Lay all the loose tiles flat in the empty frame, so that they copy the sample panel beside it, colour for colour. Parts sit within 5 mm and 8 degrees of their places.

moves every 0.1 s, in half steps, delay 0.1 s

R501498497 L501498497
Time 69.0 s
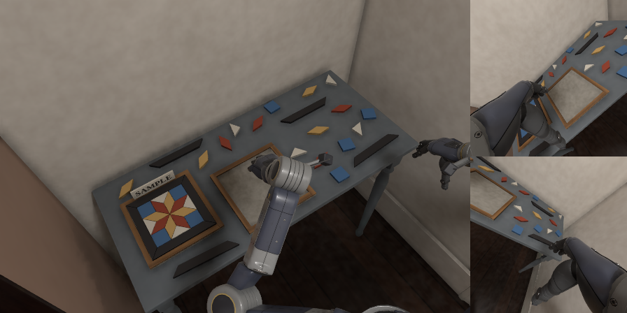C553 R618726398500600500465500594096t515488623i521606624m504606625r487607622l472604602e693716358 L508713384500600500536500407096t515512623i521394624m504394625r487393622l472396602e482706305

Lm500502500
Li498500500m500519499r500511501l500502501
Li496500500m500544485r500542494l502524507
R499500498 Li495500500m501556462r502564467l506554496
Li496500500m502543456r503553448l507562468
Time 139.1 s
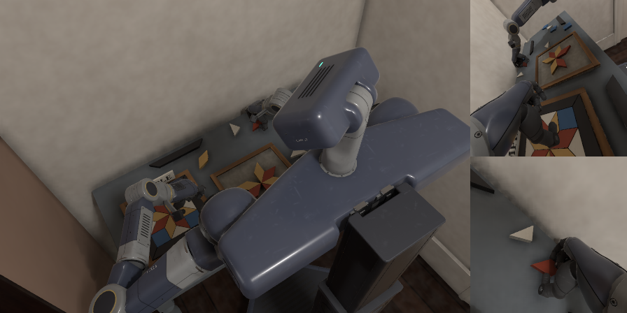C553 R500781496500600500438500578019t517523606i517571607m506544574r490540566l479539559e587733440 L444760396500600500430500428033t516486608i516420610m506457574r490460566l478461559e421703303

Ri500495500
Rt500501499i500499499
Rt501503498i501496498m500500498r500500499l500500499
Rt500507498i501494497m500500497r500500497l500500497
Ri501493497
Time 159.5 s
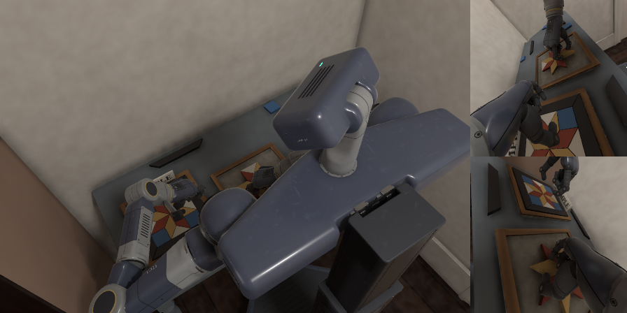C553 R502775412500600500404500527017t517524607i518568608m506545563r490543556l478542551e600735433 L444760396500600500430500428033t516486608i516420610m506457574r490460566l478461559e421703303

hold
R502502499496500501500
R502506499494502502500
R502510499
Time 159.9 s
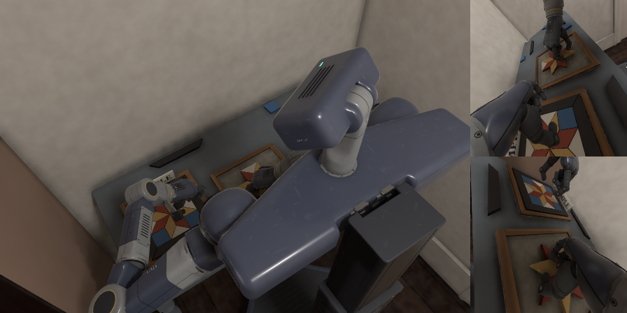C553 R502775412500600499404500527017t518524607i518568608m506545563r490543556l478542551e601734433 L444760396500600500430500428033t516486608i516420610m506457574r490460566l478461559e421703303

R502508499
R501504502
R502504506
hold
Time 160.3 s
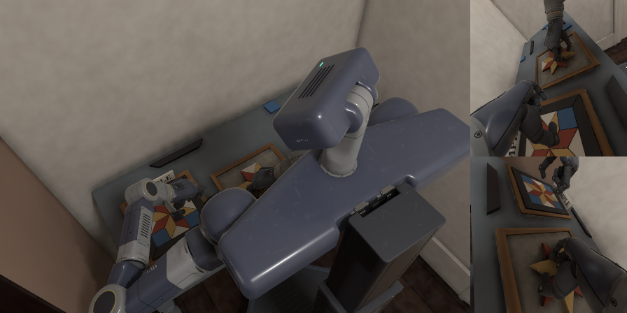C553 R502777412499600498404500528017t518524607i518568608m506545563r490543556l478542551e602734433 L444760396500600500430500428033t516486608i516420610m506457574r490460566l478461559e421703303

R503500503t500507497i500494498
R503500501t500502499i500498499
Rt500499500i500501500
Rt500497500i501502500
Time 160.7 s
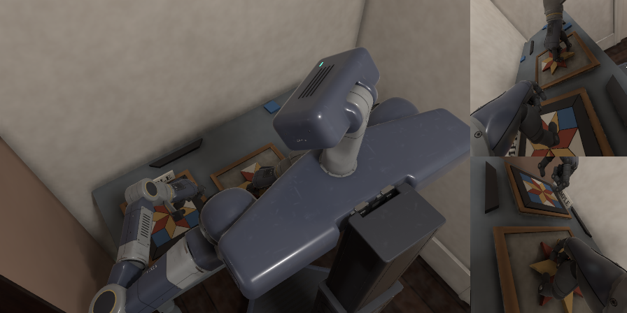C553 R502777413499600498404500528017t518524607i517569608m506545563r490543556l478542551e602734433 L444760396500600500430500428033t516486608i516420610m506457574r490460566l478461559e421703303

Rt500496500i500503500
Rt499498500i499503500m500499503r500498502l500499502
Rm500500506r500499504l500499503
Rm500500506r500499503l501498506
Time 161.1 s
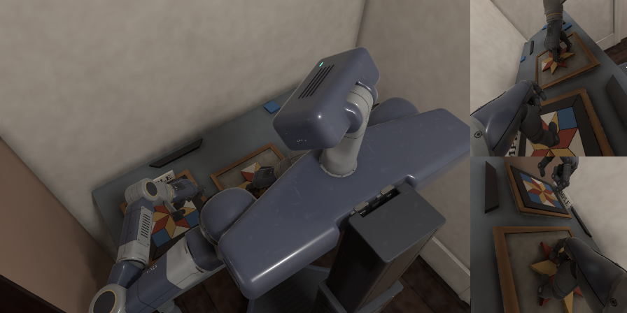C553 R502777413499600498404500528022t518521607i518571608m506544563r490543556l478542551e602734433 L444760396500600500430500428033t516486608i516420610m506457574r490460566l478461559e421703303

Rm500500505
Rm500499503r500500502l501499503
hold
R502496499r500500502
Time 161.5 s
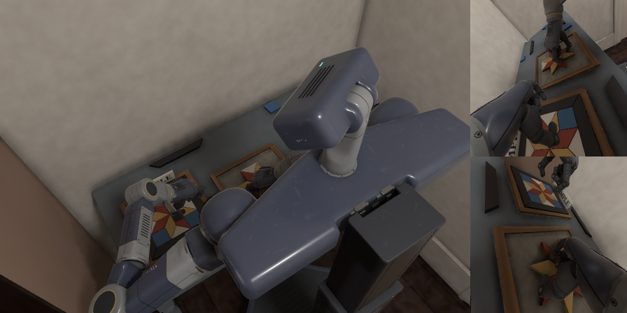C553 R502777413499600498404500528022t517521607i517572608m506544570r490542560l478540556e602734433 L444760396500600500430500428033t516486608i516420610m506457574r490460566l478461559e421703303

R505482502r500500502
R517468511500498500500m500500501l500500501
R544468533500496500500m500500502r500500502
R572474556502492499500t499497500i499504500m500500503r500500502l500500502
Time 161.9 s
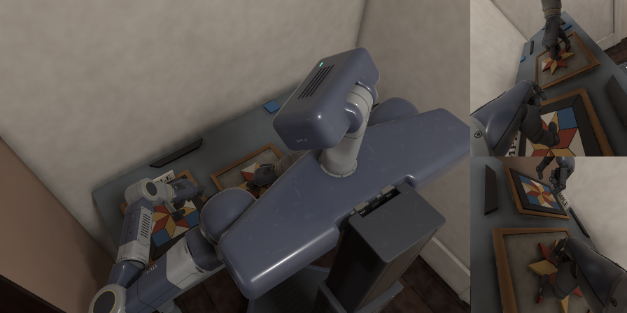C553 R504774414499600498404500527021t517521607i517572608m506543571r490542562l478540557e603732435 L444760396501600500430500428033t516486608i516420610m506457574r490460566l478461559e421703303

R590486571500490500500t499493502i499508502
R600496578500488500500t499493502i499507502r500500502
R602500579500488500500r500499501
R598500574500488500500r500499501l501499501e558340500
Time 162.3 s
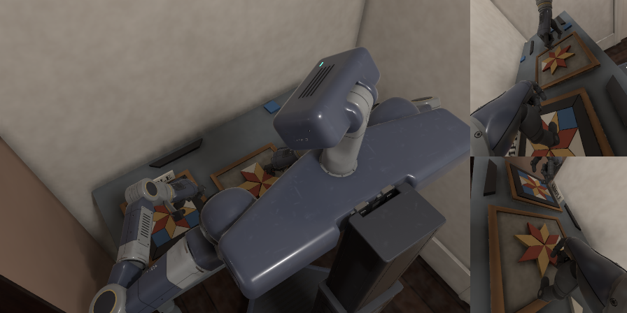C553 R522770429499600498402500520030t516515608i516579610m506543574r490542564l478540559e624709437 L444760396500600500430500428033t516486608i516420610m506457574r490460566l478461559e421703303

R576498561500490500500r500499501e528374500
R555498546500492500500
R547500536500494500500r500499501e488412513
R546500538502496499500e504452492
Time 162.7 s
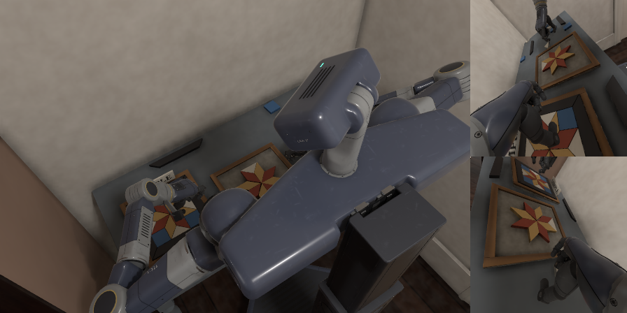C553 R539770442499600498401500512032t516514609i516579610m506543574r490541565l479539560e632680438 L444760396500600500430500428033t516486608i516420610m506457574r490460566l478461559e421704303

R555500546502494499500e543526443
R571500554500490500500e560568416
R584498560500488500500
R592498570500486500500
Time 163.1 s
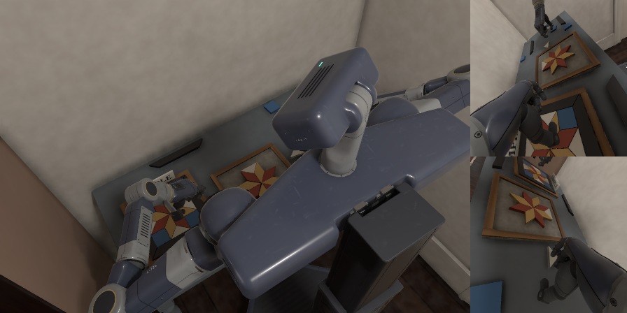C553 R551770453500600499400500508032t516514609i516579610m506543574r490540566l479539560e639681428 L444760396501600500430500428033t516486608i516420610m506457574r490460566l478461559e421704303

R595500578500488500500e513532467
R598500581502490499500e503524486
R600500580502492499500e496520501
R600500578e492512514
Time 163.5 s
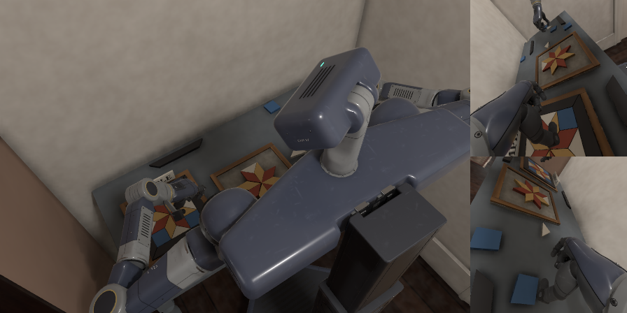C553 R572770470500600500400500499032t516514609i516579610m506543574r490540566l479539560e643689419 L444760397500600500430500428033t516486608i516420610m506457574r490460566l478461559e421703303

R600500578e486512526
R600500578e481512535
R594502574e475512541
R579508562e471512543
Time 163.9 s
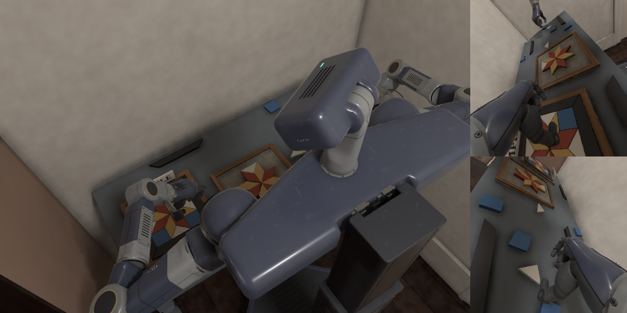C553 R594770487499600500400499498032t516514609i516579610m506543574r490540566l479539560e640692423 L444760396500600500430500428033t516486608i516420610m506457574r490460566l478461559e421704303

R561512548e470514541
R542516531e474514533
R523518515
R510512503
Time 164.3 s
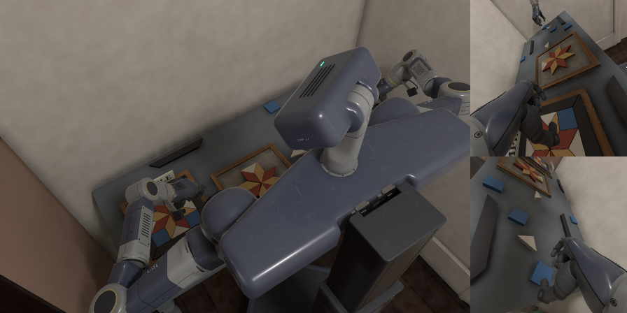C553 R608773499499600500400499498032t516514609i516579610m506543574r490540566l479539560e634696432 L444760397500600500430500428033t516486608i516420610m506457574r490460566l478461559e421703303

R502502499
hold
hold
hold
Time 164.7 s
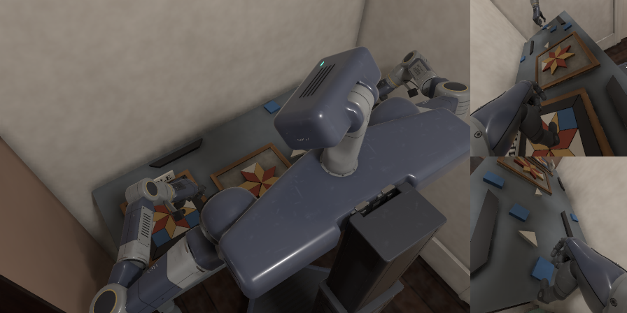C553 R609774499500600500400500498032t516514609i516579610m506543574r490540566l479539560e633697433 L444760397500600500430500428033t516486608i516420610m506457574r490460566l478461559e421703303

hold
R501498497
hold
R499498496
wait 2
R499510498
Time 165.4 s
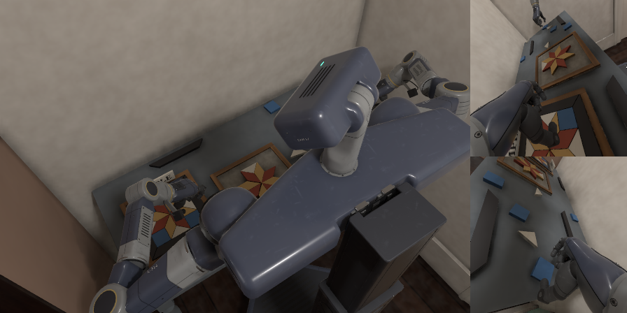C553 R609774499500600500400500498032t516514609i516579610m506543574r490540566l479539560e633696433 L444760397500600500430500428033t516486608i516420610m506457574r490460566l478461559e421703303

R499522498
R499524496
R499520496
R499514498
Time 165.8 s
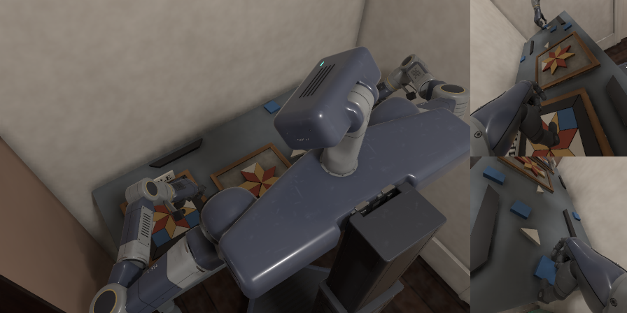C553 R608779499500600500400500498032t516514609i516579610m506543574r490540566l479539560e632699433 L444760397500600500430500428033t516486608i516420610m506457574r490460566l478461559e421703303

R499510498t500502499i500499499
R499506498t500503499i500497499r500500499l500500499
Rt500502498i500498498r500501500
Rt500503500i500498500r500500499
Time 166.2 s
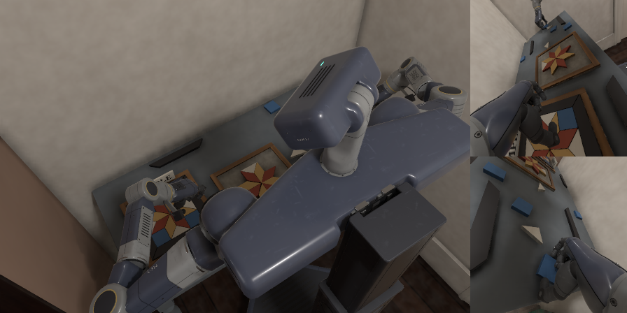C553 R608781499500600500400500498030t516515608i516578609m506543574r490540566l479539560e631701434 L444760397500600500430500428033t516486608i516420610m506457574r490460566l478461559e421703303

Rt500505500i500496500m500500497r500500497l500501498
Rt500508500i501493499r500500497l501500497
Rm500500497r500500497l501501497
R499496498t501507499m500500497r500500497l501501498
R499490498m500500497l501500498
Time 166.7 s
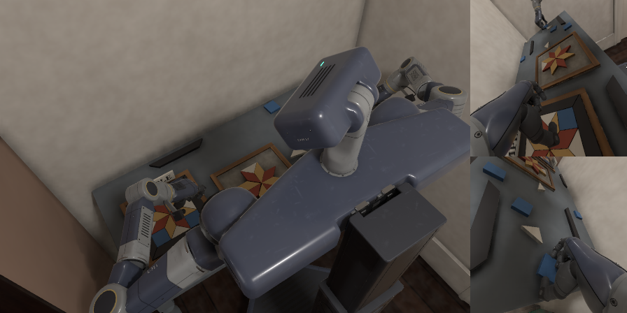C553 R608781499500600500400500498027t516518608i516576609m506543571r490540563l479539557e631701434 L444760397500600500430500428033t516486608i516420610m506457574r490460566l478461559e421703303

R502484499t501506497i501495497m500500497r500500497l500500498
R501480497t500504497m500500497l500500498
R499484498t500505497m500500497r500501498
hold
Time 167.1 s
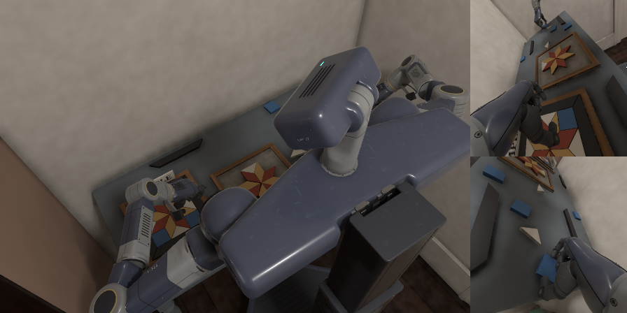C553 R609778499500600500400500498026t516518607i516576608m506543568r490540560l479540554e632699433 L444760397500600500430500428033t516486608i516420610m506457574r490460566l478461559e421703303

Rt500507498i501492498m500501498l500501499
Rt500508498i501491498r499501499
R499496496
R495482491500498500500i501491497m500501498r500501498l500501498e507482497
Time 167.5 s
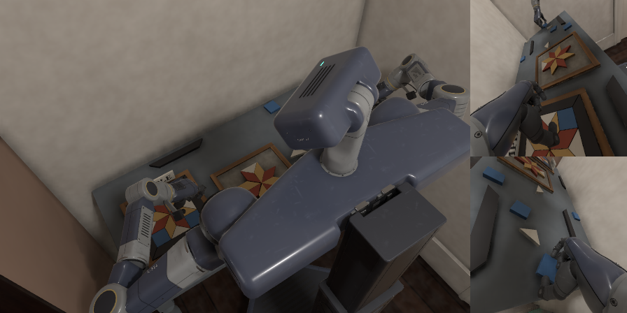C553 R608778499500600500400500498027t516519607i516576608m506544565r490541558l479541553e632699433 L444760397500600500430500428033t516486608i516420610m506457574r490460566l478461559e421703303

R486466484500496500500
R463464463500494500500
R437470440500490500500r500501499e532474460
R422480422500488500500e530478459
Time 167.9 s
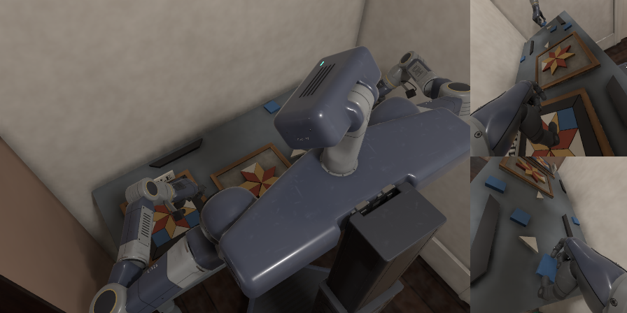C553 R604772495500600500400500495027t516519607i516576608m506545563r490542557l478542551e636695430 L444760397500600500430500428033t516486608i516420610m506457574r490460566l478461559e421703303

R413492415498486501500e522484466
R410498412498484501500e514490475
R410498412498484501500e509494484
R410498414498484501500e504492494
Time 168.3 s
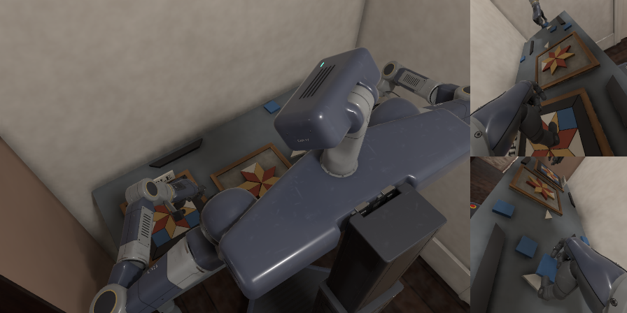C553 R586770478501600499401500484027t516518607i516576608m506545563r490543556l478542551e641691422 L444760396500600500430500428033t516486608i516420610m506457574r490460566l478461559e421703303

R410498414498482501500e496496508
R410498414498482501500e493496515
R410498414498482501500e486498526
R410498414498482501500e480498537
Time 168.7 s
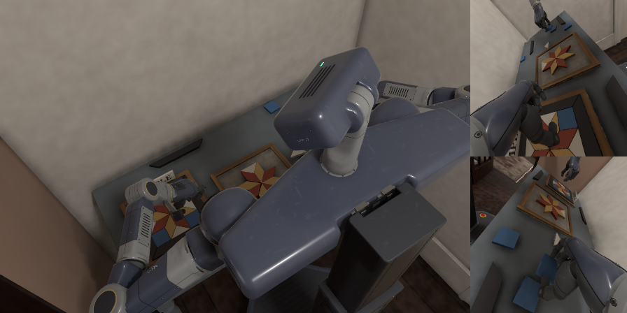C553 R566770459501600498404501472027t516518607i516576608m506545563r490543556l478542551e641689423 L444760396500600500430500428033t516486608i516420610m506457574r490460566l478461559e421703303

R412498413498482501500e472500547
R412498413498484501500e461500557
R412498413498484501500e447500569
R413498415498486501500
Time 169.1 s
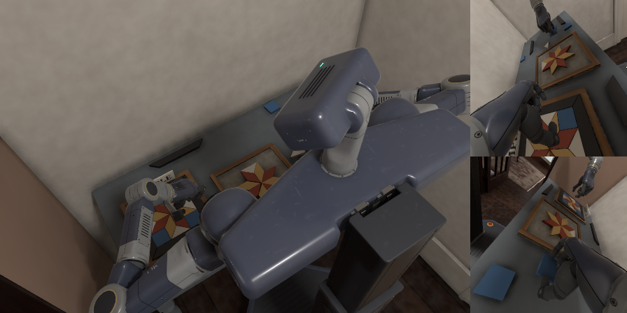C553 R547770440502600497409501459027t516518607i516576608m506545563r490543556l478542551e635688433 L444760396500600500430500428033t516486608i516420610m506457574r490460566l478461559e421703303

R416500418498488501500
R429504428499490503500
R444510442501492502500e431514549
R463516463500496500500e447512535
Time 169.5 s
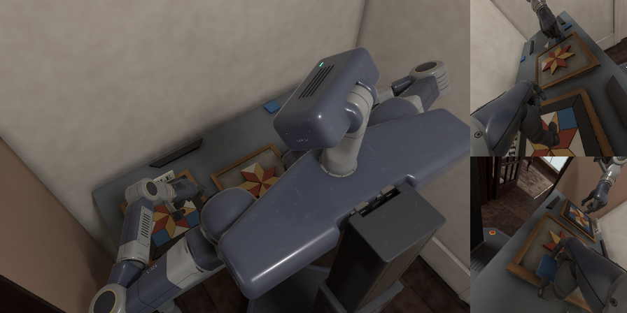C553 R528771423502600496413500450027t516518607i516576608m506545563r490543556l478542551e619691448 L444760397500600500430500428033t516486608i516420610m506457574r490460566l478461559e421703303

R482518479500498500500
R493512492
hold
hold
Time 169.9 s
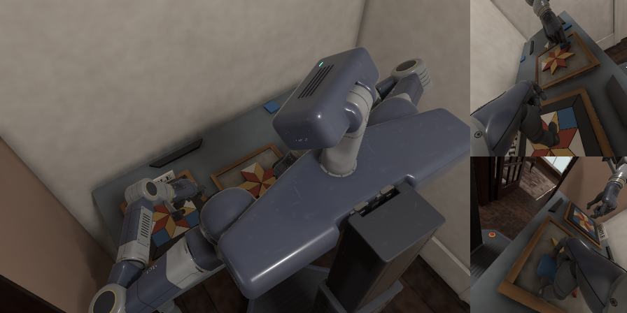C553 R523774418503600496414500448027t516518607i516576608m506545563r490543556l478542551e611693453 L444760396500600500430500428033t516486608i516420610m506457574r490460566l478461559e421703303

hold
hold
R502502499498498501500
R504506499496498500500
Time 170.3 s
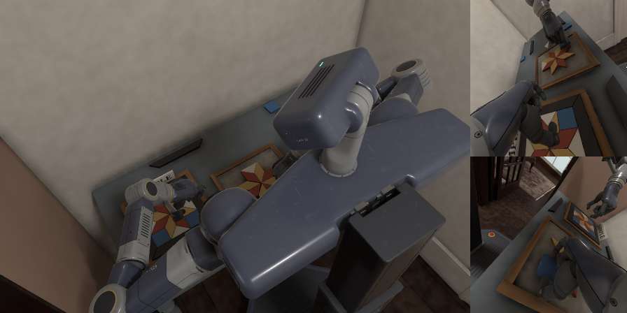C553 R523774418503600496414500448027t516518607i516576608m506545563r490543556l478542551e611693453 L444760396500600500430500428033t516486608i516420610m506457574r490460566l478461559e421703303

R502510499
R500510500
R498506501
R498504501
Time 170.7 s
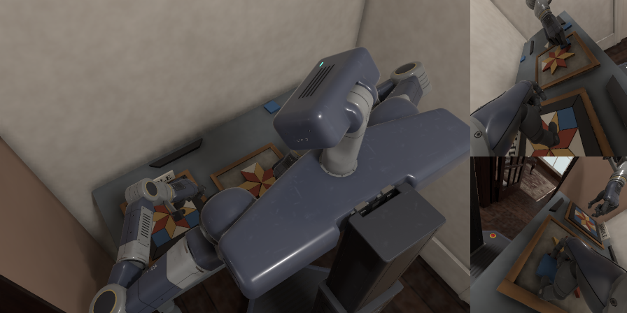C553 R523776418503600494415499448027t516518607i516576608m506545563r490543556l478542551e611695453 L444760396500600500430500428033t516486608i516420610m506457574r490460566l478461559e421703303

R498502501
R498500501t500506498i501493498
Rt500502499i500498499
Rt500499500i500501500
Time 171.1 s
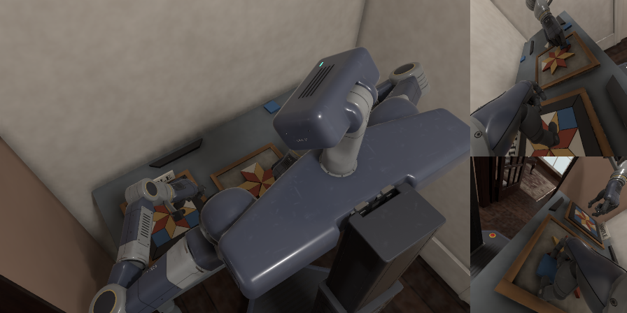C553 R522777418503600494415499448027t516518607i516576608m506545563r490543556l478542551e611696453 L444760396500600500430500428033t516486608i516420610m506457574r490460566l478461559e421703303

Rt499498501i500502500
Rt499497501
Rm500499504r500499502l500499503
Rm500500506r500498506
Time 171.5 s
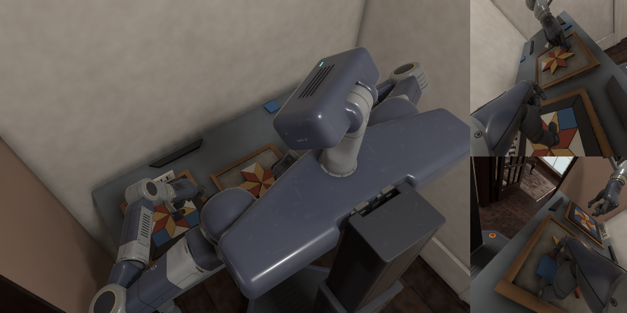C553 R522777419503600494415499448030t516516608i516578608m506545563r490543556l478542551e610696453 L444760396500600500430500428033t516486608i516420610m506457574r490460566l478461559e421703303

Rm500500506r500499505l501498506
Rm500500506r500499503
Rm500499505r500500502l500500503
Rm500499504r500500502l500500502
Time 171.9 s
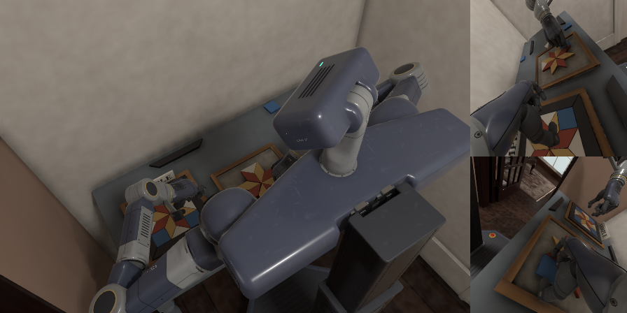C553 R522777419503600494415499448031t516515608i516578608m506544571r490541562l479539557e610696453 L444760396500600500430500428033t516486608i516420610m506457574r490460566l478461559e421703303

Rr500500503l500500502
Rm500500501
R502498499m500500501r500500502
R505484502500502500500l500500501
R515468512500504500500r500499501
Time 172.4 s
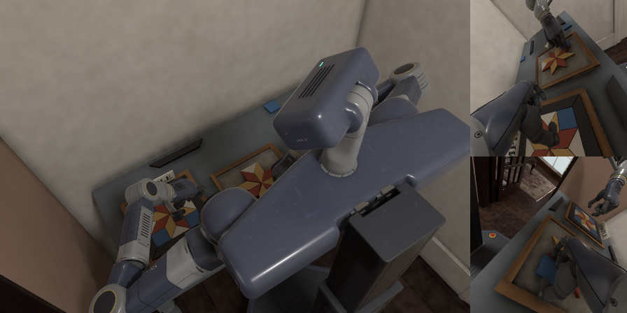C553 R522777419503600494415499448030t516515608i516578608m506544574r490541565l479539559e611696453 L444760396500600500430500428033t516486608i516420610m506457574r490460566l478461559e421703303

R543466535502510499500
R571474559502514499500t500503499i500496500e580468447
R587486574503520501500t501504499e590476426
R596496581503524501500i501496500e586484415
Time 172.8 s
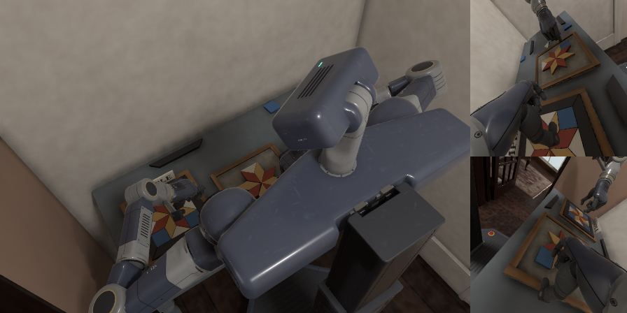C553 R531771426503600495411500454030t516516608i516578608m506544574r490540566l478539560e622690446 L444760396501600500430500428033t516486608i516420610m506457574r490460566l478461559e421703303

R599500583503524501500i500499499e572492413
R597500583503526501500t500503499i500497499m500500499l501500499e555496420
R595500584502528499500t500501500i500499500m499500500l501500500e544500428
R595500584502528499500t500501499i500497499m500500499e530504442
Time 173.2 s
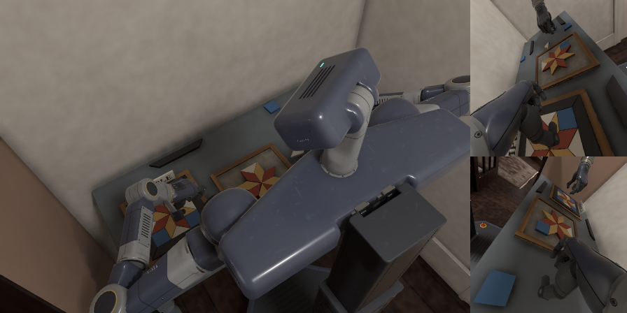C553 R552770445500600497404499471024t516520607i516574607m506544574r490540566l479539560e639688427 L444760396500600500430500428033t516486608i516420610m506457574r490460566l478461559e421703303

R595500584504526499500i500501500m500500501e520504456
R597500583504526499500e513504467
R596500581502526499500e508504480
R591502579502522499500t500500501e502508493
